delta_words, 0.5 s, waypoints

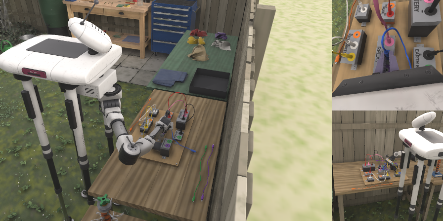R 28 1108 1391, 1 72 70, 100 0 -1, 11. Base. Camera 1984, 2 57 82, 100 -4 0

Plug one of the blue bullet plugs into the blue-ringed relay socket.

R up 2 tipaway 0 open 13 B500500500
